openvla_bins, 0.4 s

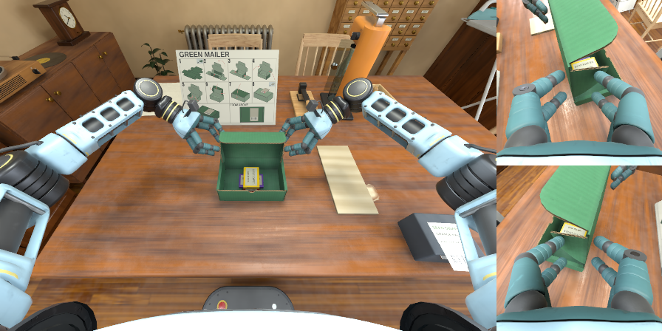R 120 -68 561, -77 52 36, -29 -79 53, 40, tips 18 -28 131, 19 28 131, -19 27 131, -19 -28 131. L -98 -69 563, 77 53 36, -30 79 -53, 40, tips 18 28 131, 19 -28 131, -19 -28 131, -19 28 131. Base. Head 0 52. Camera 558, 0 -62 -79

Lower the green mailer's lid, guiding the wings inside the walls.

128 145 124 177 129 128 92 128 128 127 128 128 128 128 128 128 128 128 128 128 146 124 177 129 128 89 128 128 128 128 128 128 128 128 128 128 128 128 128 128 128 128 128
